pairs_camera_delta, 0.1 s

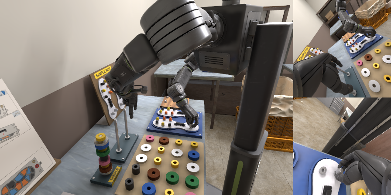R 239 145 953, 3 92 40, 75 24 -62, 12, tips 13 27 104, 20 52 105, 5 52 105, -9 35 47, -18 35 42. L -53 57 712, 4 92 40, -14 40 -91, 38, tips 13 -5 104, 12 -73 105, 5 -36 63, -9 -33 55, -18 -33 50. Base. Camera 572, -3 -92 -40

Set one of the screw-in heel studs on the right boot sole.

R: position x=+1 y=+4 z=+1 grip=-12 thumb thumb_x=+1 thumb_y=+11 thumb_z=-3 index index_x=-1 index_y=-6 index_z=-2 middle middle_x=+0 middle_y=-5 middle_z=-2 ring ring_x=+0 ring_y=+0 ring_z=+0 little little_x=+0 little_y=+0 little_z=+0 | L: position x=+0 y=+0 z=+0 grip=-1 thumb thumb_x=+0 thumb_y=+1 thumb_z=+0 index index_x=+0 index_y=-1 index_z=+0 middle middle_x=+0 middle_y=+0 middle_z=+0 ring ring_x=+0 ring_y=+0 ring_z=+0 little little_x=+0 little_y=+0 little_z=+0
